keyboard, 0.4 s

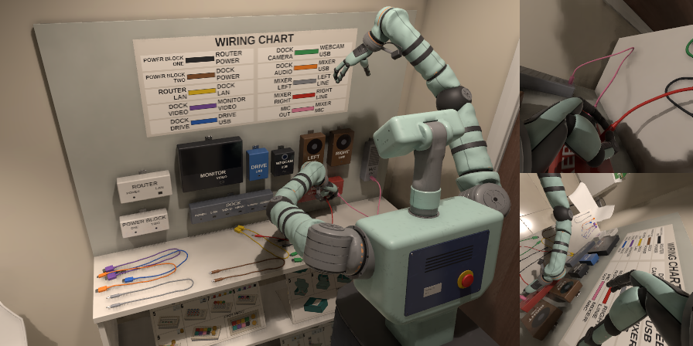R 300 315 1221, 12 85 52, -98 18 -8, 81, tips 13 -10 103, 18 89 104, 3 90 105. L 274 837 1298, -11 95 29, -94 0 -35, 0, tips 15 -30 90, 16 -47 91, 5 -38 53. Base. Camera 921, 0 48 88, 100 -1 0

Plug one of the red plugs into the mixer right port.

L> thumb 1 -7 -5 index 2 6 -4
